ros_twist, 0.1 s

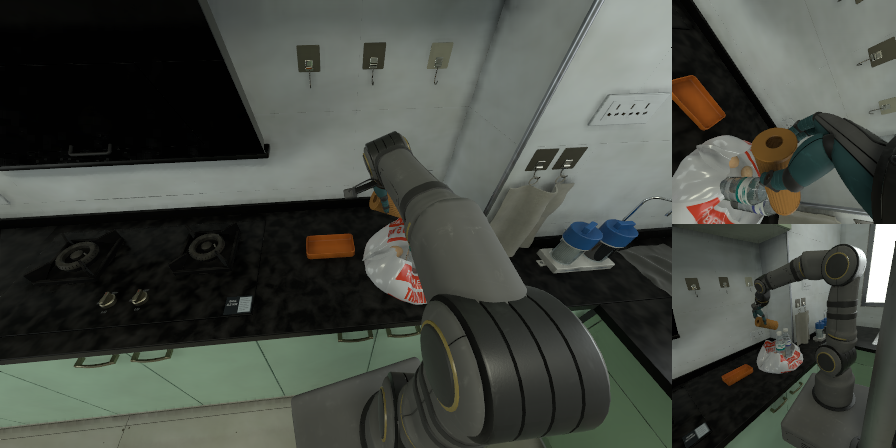R 456 -112 334, -4 -27 -96, 97 -24 3, 46, tips 13 10 105, 16 69 105, 3 69 105. Base. Head -16 44. Camera 18 136 728, 69 -20 -69, -28 -96 0

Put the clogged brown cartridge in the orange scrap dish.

twist: {linear: {x: 0.057, y: 0.041, z: -0.064}, angular: {x: 0.00, y: 0.00, z: 0.00}}
gripper: {position: 0.031}
thumb: {thumb_x: 0.000, thumb_y: 0.000, thumb_z: 0.000}
index: {index_x: 0.000, index_y: 0.000, index_z: 0.000}
middle: {middle_x: 0.000, middle_y: 0.000, middle_z: 0.000}
cmd_vel: {linear: {x: 0.000, y: 0.000}, angular: {z: 0.00}}
head: {pan: 0.00, tilt: 0.00}
